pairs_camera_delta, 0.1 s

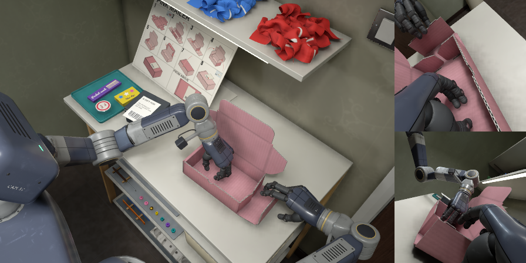R 215 204 967, -53 14 84, -53 -83 -20, 75, tips 15 2 124, 23 91 125, 6 92 125, -10 40 66, -21 39 60. L 50 126 1090, -15 58 80, -79 -55 25, 25, tips 16 -26 125, 24 -66 125, 7 -66 125, -10 -40 64, -21 -39 59. Base. Camera 925, 4 -65 -76

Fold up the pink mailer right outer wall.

R: position x=+0 y=+1 z=-1 grip=-1 thumb thumb_x=+0 thumb_y=+0 thumb_z=+0 middle middle_x=+0 middle_y=-1 middle_z=+0 ring ring_x=+0 ring_y=+0 ring_z=+1 little little_x=+0 little_y=+0 little_z=+1 | L: position x=-3 y=+7 z=+10 rotation rx=+0.2 ry=+0.0 rz=+0.0 grip=+1 thumb thumb_x=+0 thumb_y=+0 thumb_z=+0 index index_x=+0 index_y=-1 index_z=+0 middle middle_x=+0 middle_y=-1 middle_z=+0 ring ring_x=+0 ring_y=+0 ring_z=+2 little little_x=+0 little_y=+0 little_z=+0 | base forward=+0 left=+0 turn_left=+0.0
